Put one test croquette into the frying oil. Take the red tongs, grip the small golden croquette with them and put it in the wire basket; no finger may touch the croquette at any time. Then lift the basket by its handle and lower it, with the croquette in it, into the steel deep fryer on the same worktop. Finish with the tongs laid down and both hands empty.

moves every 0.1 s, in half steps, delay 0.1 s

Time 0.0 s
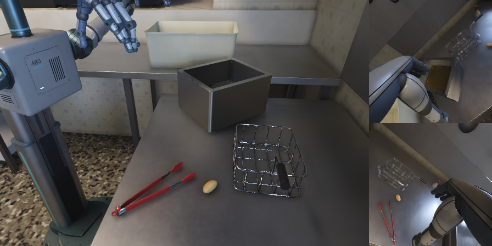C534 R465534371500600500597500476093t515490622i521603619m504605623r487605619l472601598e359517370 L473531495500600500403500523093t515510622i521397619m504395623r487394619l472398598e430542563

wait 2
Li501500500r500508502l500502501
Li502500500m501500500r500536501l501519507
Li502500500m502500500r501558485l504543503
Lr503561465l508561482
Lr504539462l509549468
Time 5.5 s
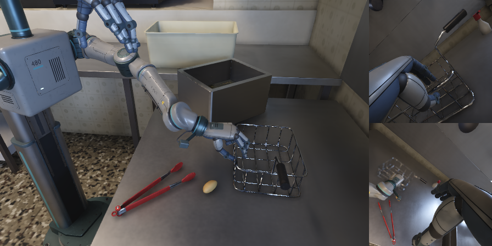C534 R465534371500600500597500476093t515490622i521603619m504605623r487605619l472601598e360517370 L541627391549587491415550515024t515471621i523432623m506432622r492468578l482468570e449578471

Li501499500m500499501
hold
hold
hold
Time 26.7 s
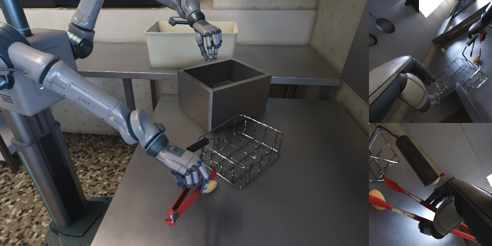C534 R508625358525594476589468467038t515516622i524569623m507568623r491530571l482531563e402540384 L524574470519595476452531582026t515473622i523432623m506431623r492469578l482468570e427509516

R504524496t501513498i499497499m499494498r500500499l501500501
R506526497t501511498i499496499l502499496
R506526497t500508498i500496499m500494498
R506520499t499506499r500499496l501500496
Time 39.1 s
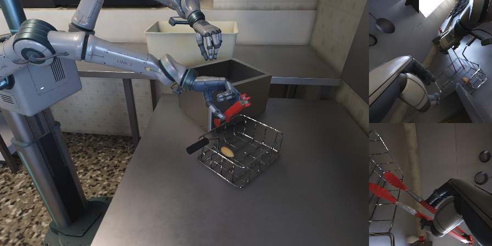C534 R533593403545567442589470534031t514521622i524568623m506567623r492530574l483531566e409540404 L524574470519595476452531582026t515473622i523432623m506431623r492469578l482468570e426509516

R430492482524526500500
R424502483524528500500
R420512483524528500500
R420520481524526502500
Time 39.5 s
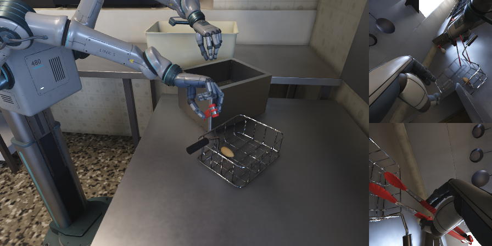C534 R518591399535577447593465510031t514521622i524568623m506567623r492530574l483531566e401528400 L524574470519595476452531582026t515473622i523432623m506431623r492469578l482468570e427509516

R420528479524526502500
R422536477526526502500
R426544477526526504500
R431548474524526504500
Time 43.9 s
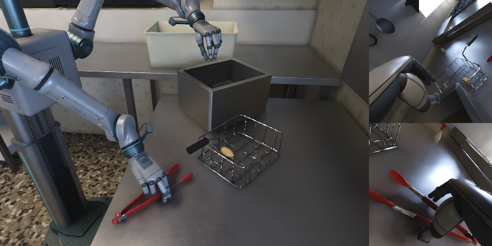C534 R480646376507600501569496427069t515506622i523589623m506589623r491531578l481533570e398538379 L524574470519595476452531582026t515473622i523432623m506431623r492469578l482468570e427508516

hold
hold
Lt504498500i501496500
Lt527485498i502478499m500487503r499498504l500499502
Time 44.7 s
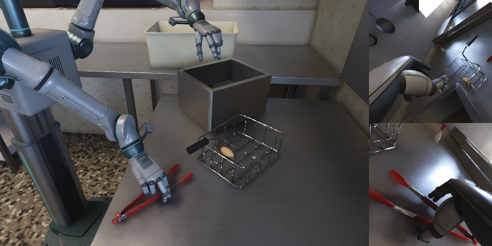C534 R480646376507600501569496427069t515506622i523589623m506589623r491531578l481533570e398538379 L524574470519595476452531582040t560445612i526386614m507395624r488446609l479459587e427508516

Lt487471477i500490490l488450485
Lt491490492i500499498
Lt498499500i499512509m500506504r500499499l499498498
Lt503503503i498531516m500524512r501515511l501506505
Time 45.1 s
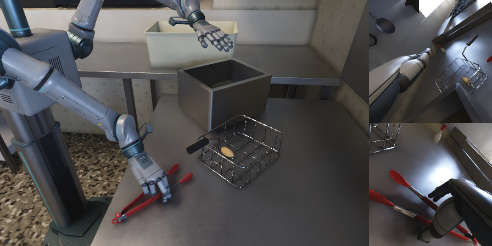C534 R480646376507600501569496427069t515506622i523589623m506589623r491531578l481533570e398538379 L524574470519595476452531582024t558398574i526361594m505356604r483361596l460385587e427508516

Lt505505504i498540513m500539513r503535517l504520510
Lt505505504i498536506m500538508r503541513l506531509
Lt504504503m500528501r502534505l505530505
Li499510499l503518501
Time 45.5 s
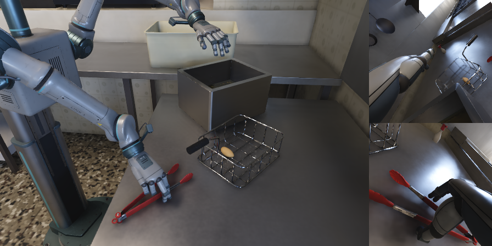C534 R480646376507600501569496427069t515506622i523589623m506589623r491531578l481533570e398538379 L524574470519595476452531582000t562402578i524401611m505393618r485392612l464403596e427508516

Lm500507498r501510499l501508500
Lr501505499l501504499
R500486500 L500502482499502492500i500505500m500505500r501506499l501505499
R500458500 L501504448500504478500m500506499r500505499l501505499
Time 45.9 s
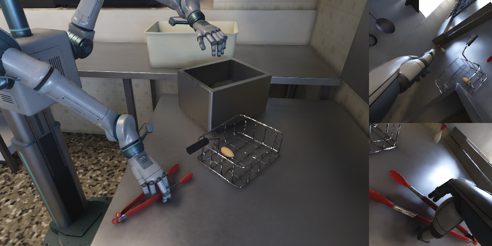C534 R480646376507600501569496427069t515506622i523589623m506589623r491531578l481533570e398538379 L524574470519595476452531582000t565404580i523411610m505407616r486412611l467422597e427508516

R496440496 L501506424499506470500t499500500i500506499m500506499r500506499l500504500
R487438491 L498506416497506468500i500506499m500507499r500506499l500504499e515512531
R470446477 L498510412495504468500i500507499m500507498r500507499l501505499e528526548
R450456460 L499512402495502466500t498499499i499507498m500508498r501507498l501505499
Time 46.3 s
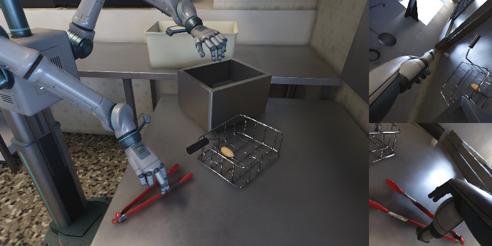C534 R478635375507600501569495427069t515506622i523589623m506589623r491531578l481533570e393531379 L525575456536590474462539584000t564404580i523418609m505414615r487419610l468427596e428509519

R444466455e434474464 L496514406495500472500t497498499i499507498m500507498r501507498l501504499
R450476458 L491512426497500484500t496498499i499507498m500507498r501506498l500504499
R459484466 L496506450497498488500t496498499i500506498m500506498r500506498l500504499e570620568
R463486471 L500504460495496488500t503502501i500499500m500500501r500501500
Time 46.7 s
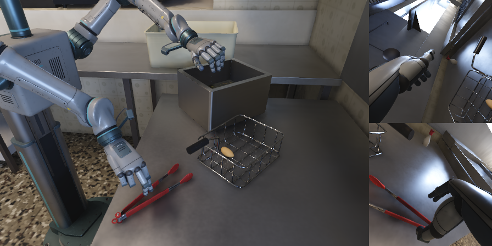C534 R467627366507600501569495427069t515506622i523589623m506589623r491531578l481533570e380525372 L524578435552581471472548583000t561402579i522426607m505424613r488427608l469433595e441525533

R455482464 L501506448495494490500i500503499m500503499r500503499l501502499
R437474449 L493512418495494492500i500501500m500501500l501503499
R424470437e407488470 L483516397495492494500t502501500i500503499m500503499r500503499
R422470437e401494473 L478522394498492500500i500503499m500503499r500503499
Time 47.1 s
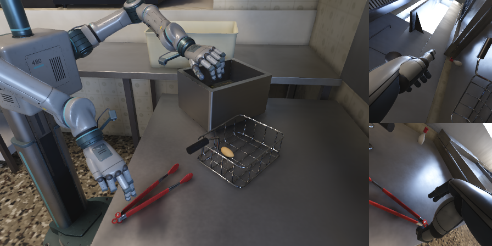C534 R457622358507600500569495427069t515506622i523589623m506589623r491531578l481533570e368522367 L524579423558576471472552581000t563404580i522430606m505427612r488431607l469436594e452543533

R440476455e424498483 L479524397501492508500t498499499i500503498m500504498r500503498l500503499
R472488480 L477528402501494516500t496498499i500504498m500504498r500504498
L475530404504496524500t495498499i500504498m500505497r500504498l500503499
L473534406509500531500t495498499i500504498m500505497r500504498l500503499
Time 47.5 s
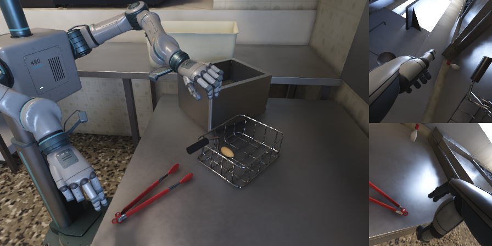C534 R444618348508600501569496427069t515506622i523589623m506589623r491531578l481533570e352521363 L519584403557578474466551579000t563404580i522433605m505430610r488434605l470439593e457545514

L472528414509504531500t504502501i500501500m500501500r500501500l500503498e485498403
L473524424507508532500i500499501m500499501e493526420
L474524434505510532500e498546430
L477524440505512532500i500499500
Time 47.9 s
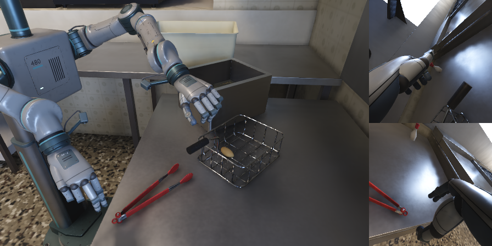C534 R444618348507600501569496427069t515506622i523589623m506589623r491531578l481533570e352521363 L512592382535592480456535583000t563404580i522436603m505434609r488437604l470443591e454545492

L482520455504510526500
L490510477
hold
hold
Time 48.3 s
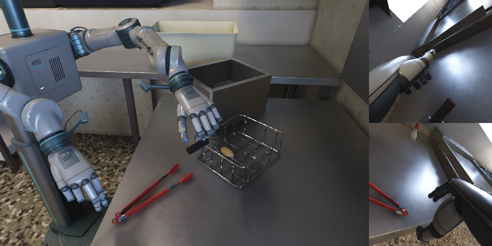C534 R445618348507600501569496427069t515506622i523589623m506589623r491531578l481533570e352521363 L508596372517597481456524587000t564405580i522435603m505433609r488437604l470443590e453554481

hold
hold
hold
R500502498
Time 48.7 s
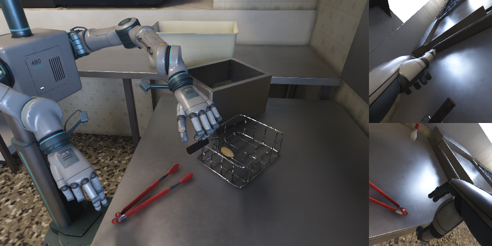C534 R445618348507600501569496427069t515506622i523589623m506589623r491531578l481533570e352521363 L508596372518597481456525586000t564405580i522435603m505433609r488437604l470443590e453554481

hold
hold
hold
L500518504i501486505m500484505r499486505l499489504
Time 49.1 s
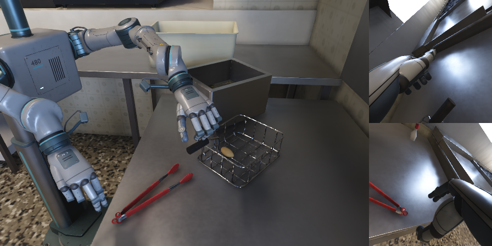C534 R445618348507600501569496427069t515506622i523589623m506589623r491531578l481533570e352521363 L508595372518597481456525586000t564405580i522435603m505433609r488437604l470443590e453554481

L499534510
L499540512500502500500m500487504l499490504
L501538512i500496501
L499540510
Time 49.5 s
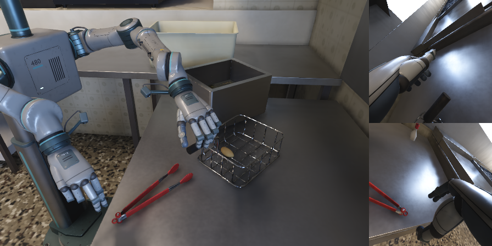C534 R445618348507600501569496427069t515506622i523589623m506589623r491531578l481533570e352521363 L508601374518597481457525587000t564405580i523422608m505419614r487424609l469433594e454555483

L499538508
L499536508
L499534508
L501534508e507518505
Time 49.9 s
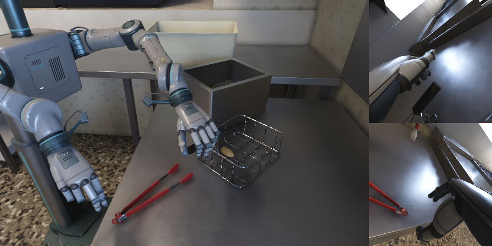C534 R445618348507600501569496427069t515506622i523589623m506589623r491531578l481533570e352521363 L507610376517597481457525587000t564405580i523421608m505417614r487423609l469432595e455557485

L499532506i500503499m500504499r501503499l500503499
L499530506i500504499r501504499
L501532506t498499499i500505499m500505498r501505499l500503499
L501532506t496498499i500506498m500506498r500506498l501504499
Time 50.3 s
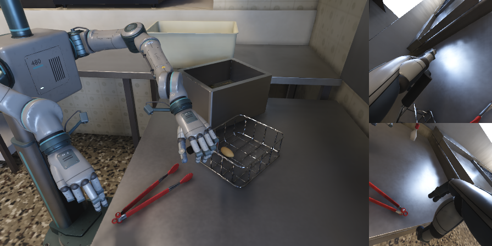C534 R445618348507600501569496427069t515506622i523589623m506589623r491531578l481533570e352521363 L507617377517597481457525587000t564405580i523423608m505420614r487426609l469434595e456559486

L499530506t496498499i499507497m500508497r500507497l501504498
L500518504t496498499i499508496m500509496r500508497l501505498
Lt496498499i499508496m500509495r500508496l501505498
Lt498499500i500507496m500508496r500507496l500504498
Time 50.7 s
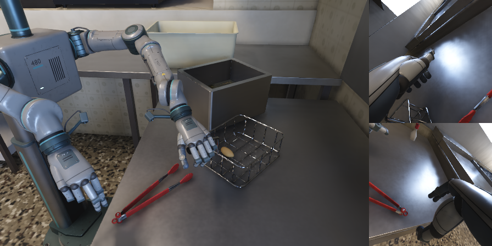C534 R445618348507600501569496427069t515506622i523589623m506589623r491531578l481533570e352521363 L507622378517597481457525587000t561403579i522431605m505429610r488434606l470438593e456561487

Lt501501501m500505497r500504498
Lt505502501i500503498m500503498r501503498
Lm500502499
hold
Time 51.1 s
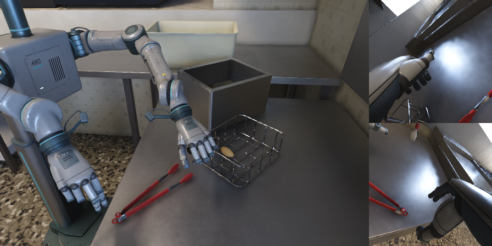C534 R445618348507600501569496427069t515506622i523589623m506589623r491531578l481533570e352521363 L507622379517597481457525587000t561403579i522438601m505436606r488440602l470442591e456561487

L498500500
hold
hold
hold
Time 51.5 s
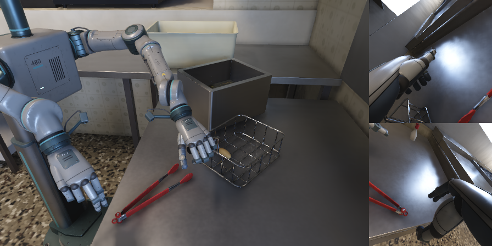C534 R445618348507600501569496427069t515506622i523589623m506589623r491531578l481533570e352521363 L507622379517597481457525587000t565404580i522439600m505438606r489441601l470442591e456561487

Li500502499m500502499r500502499l501502499
Lm500503498
Li500503498r500503498
Li500503498m500503497r500503498l500502499
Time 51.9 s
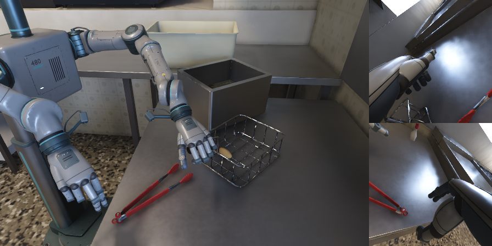C534 R445618348507600501569496427069t515506622i523589623m506589623r491531578l481533570e352521363 L507622379517597481457525587000t565404580i522440600m505439605r489442601l470443590e456561487

Li500503497m500503497r500503498l500502499
Lr500502498
Li500502498m500502498r500502498
Li500502498m500502498r500502498l500501499
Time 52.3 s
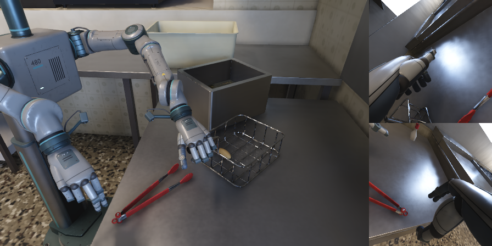C534 R445618348507600501569496427069t515506622i523589623m506589623r491531578l481533570e352521363 L507622379517597481457525587000t565404580i522443597m505443601r489446598l471446589e456561487

Li500502498m500502498r500502498
Li500502498m500502498r500502498l500501499
Li500502498m500502498r500502498l500501499
Li500502498m500502498r500502498
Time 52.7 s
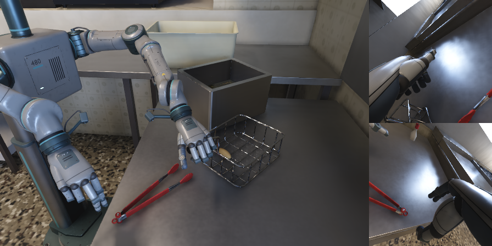C534 R445618348507600501569496427069t515506622i523589623m506589623r491531578l481533570e352521363 L507622379517597481457525587000t565404580i522445595m505445599r489448596l471446588e456561487

Li500502498m500502498r500502498l500501499
Li500502498m500502497r500502498
Li500502498r500502498l500501499
Li500502498m500502497r500502498
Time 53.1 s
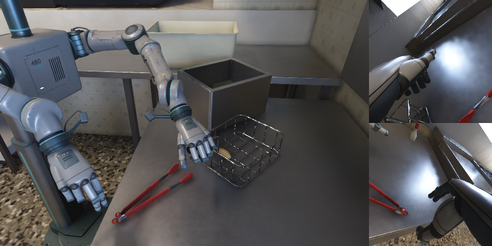C534 R445618348507600501569496427069t515506622i523589623m506589623r491531578l481533570e352521363 L507622379517597481457525587000t565404580i522447592m505447597r489451594l471448587e456561487

Li500502498r500502498l500501499
Li500502498m500502497r500502498
Li500502498r500502498l500501499
Li500502498m500502497r500502498
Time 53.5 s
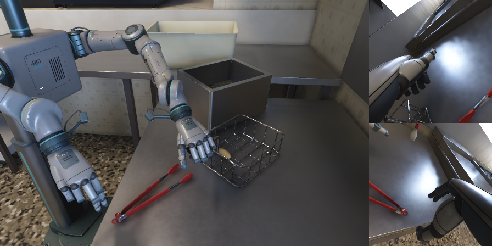C534 R445618348507600501569496427069t515506622i523589623m506589623r491531578l481533570e352521363 L507622379517597481457525587000t565405580i522449590m505449593r489453591l471448586e456561487

Li500502498m500502497r500501498l500501499
Li500502498r500501498
Li500502498m500502497r500501498l500501499
Li500501498r500501498
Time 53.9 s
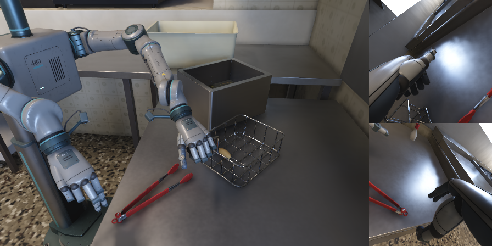C534 R445618348507600501569496427069t515506622i523589623m506589623r491531578l481533570e352521363 L507622379517597481457525587000t565404580i522451588m505452590r489455589l471449585e456561487

Li500501498m500501497r500501498l500501499
Li500501498m500501497r500501498
Li500501498m500501497r500501498
Li500501498m500501497r500501498l500501499
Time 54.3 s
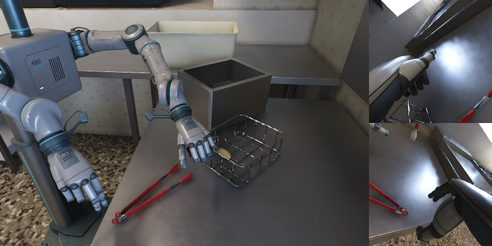C534 R445618348507600501569496427069t515506622i523589623m506589623r491531578l481533570e352521363 L507622379517597481457525587000t565404580i522452586m505453587r489456586l471450584e456561487

Li500501498m500501497r500501498
Li500501498m500501497r500501498
Li500501498r500501498l500501499
Li500501498m500501497r500501498
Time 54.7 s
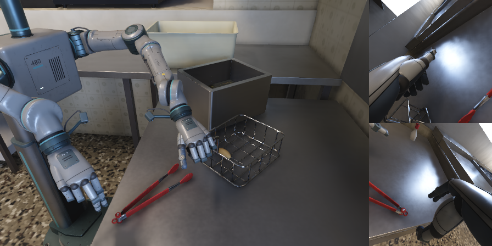C534 R445618348507600501569496427069t515506622i523589623m506589623r491531578l481533570e352521363 L507622379517597481457525587000t565404580i522453584m505455585r489457584l471451583e456561487

Li500501498r500501498
Li500501498m500501497r500501498l500501499
Li500501497m500501497r500501498
Lr500501498
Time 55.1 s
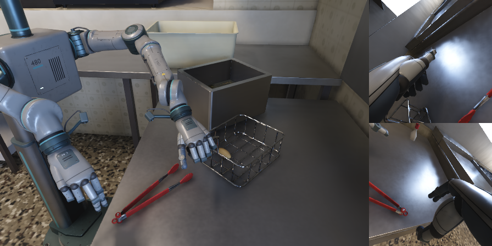C534 R445618348507600501569496427069t515506622i523589623m506589623r491531578l481533570e352521363 L507622379517597481457525587000t565405580i522454582m505456584r488458582l471452583e456561487

Lm500501497r500501498l500501499
Lr500501498
Li500501497m500501497r500501498
Lr500501498l501501499
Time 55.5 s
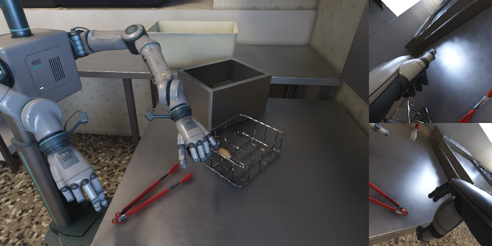C534 R445618348507600501569496427069t515506622i523589623m506589623r491531578l481533570e352521363 L507622379517597481457525587000t565405580i522454582m505457582r488460579l471453581e456561487

Lm500501497r500501498
Lr500501498
Li500501497m500501497r500501498l500501499
Lr500501498
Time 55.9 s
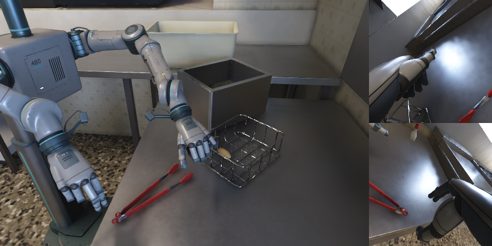C534 R445618348507600501569496427069t515506622i523589623m506589623r491531578l481533570e352521363 L507622379517597481457525587000t565405580i522455581m505458581r488461578l472454581e456561487

Lm500501497r500501498
Lr500501498l500501499
Lm500501497r500501498
Li500501499m500500499r500500499
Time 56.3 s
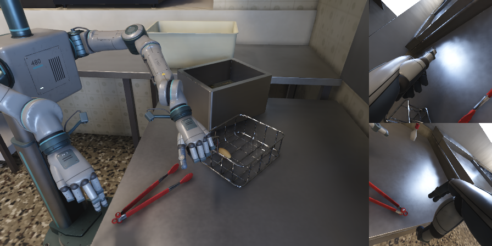C534 R445618348507600501569496427069t515506622i523589623m506589623r491531578l481533570e352521363 L507622379517597481457525587000t565405580i522456580m505460580r489462576l472455580e456561487

Li500501498m500500498r500500499l500501499
Li500501497m500500497r500500498
Ll500501499
Li500501496m500501495r500501496l500501498
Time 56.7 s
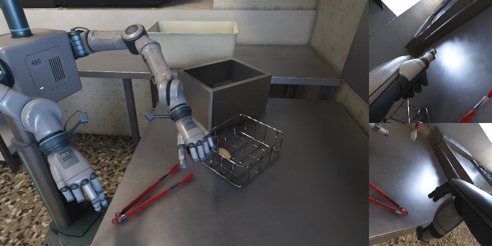C534 R445618348507600501569496427069t515506622i523589623m506589623r491531578l481533570e352521363 L507622379517597481457525587000t565405580i522457580m505461579r489462576l472456579e456561487

hold
Li500501496
Li500501496m500501495r500501496l500501498
hold
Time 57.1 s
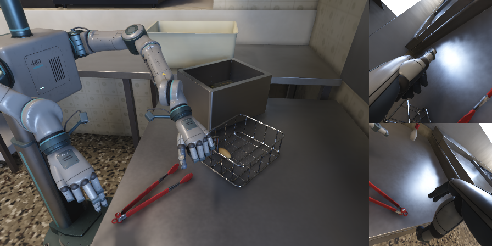C534 R445618348507600501569496427069t515506622i523589623m506589623r491531578l481533570e352521363 L507622379517597481457525587000t566405580i522458579m505462577r489464575l472457577e456561487

Li500501496
Li500501497r500500498
Li500501496m500500497r500500497
Li500501496m500500496l500501498
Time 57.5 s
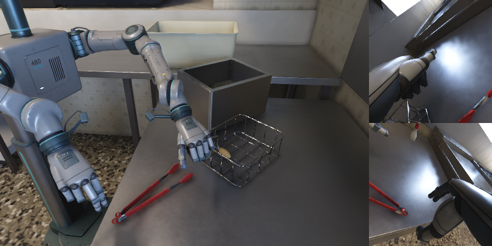C534 R445618348507600501569496427069t515506622i523589623m506589623r491531578l481533570e352521363 L507622379517597480457525587000t566405580i522459578m505464575r489464574l472457577e456561487

Li500501497m500500497r500500498l500501499
Li500501496m500500495r500501496l500501498
Lm500500495
Li500501496
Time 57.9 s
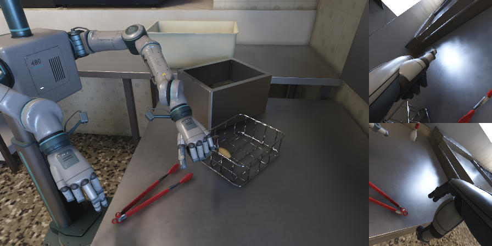C534 R445618348507600501569496427069t515506622i523589623m506589623r491531578l481533570e352521363 L507622379517597480457525587000t566405580i522460577m505465573r489465573l472458576e456561487

Li500500497m500500497r500500498
Li500500497r500500497
Lr500500498
Li500501496m500500495r500501496
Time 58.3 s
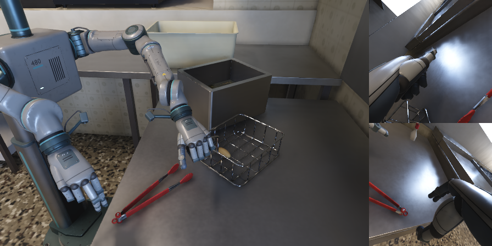C534 R445618348507600501569496427069t515506622i523589623m506589623r491531578l481533570e352521363 L507622379517597480457525587000t566405580i522461576m505466572r489465573l472458576e456561487

hold
hold
Li500501496m500500495
Ll500501498
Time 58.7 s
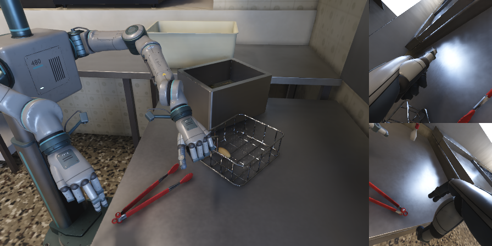C534 R445618348507600501569496427069t515506622i523589623m506589623r491531578l481533570e352521363 L507623379516597480457525587000t567405580i521461575m505467570r489466572l472458576e457561487

Li500501496r500500496
Li500501496m500500495
hold
Li500501496r500500496
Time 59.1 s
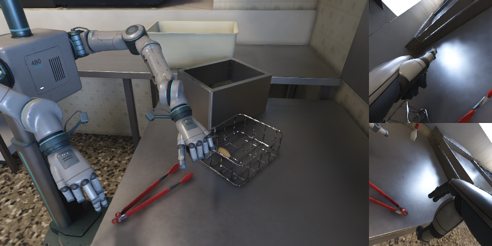C534 R445618348507600501569496427069t515506622i523589623m506589623r491531578l481533570e352521363 L507623379516597480457525587000t567406580i521463574m505468568r489466571l472459575e457561487

Lm500500495
Li500501496
Lr500500496
Li500500496m500500495l500501498
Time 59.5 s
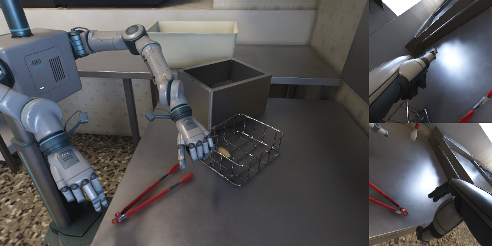C534 R445618348507600501569496427069t515506622i523589623m506589623r491531578l481533570e352521363 L507623379516597480457525587000t567406580i521463573m505469567r489466571l472459575e457561487

Li500500496
Lr500500496
L500496502
Li500500496
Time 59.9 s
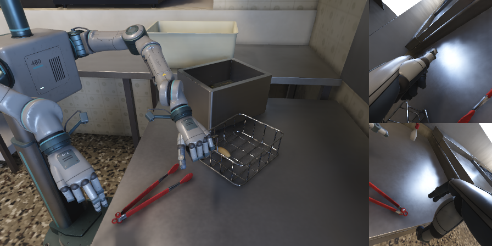C534 R445618348507600501569496427069t515506622i523589623m506589623r491531578l481533570e352521363 L507623379516597480457525587000t567406580i521464572m505470566r489467570l472459574e457561487

L502496500r500500496
hold
hold
Li500500498m500499498r500500498
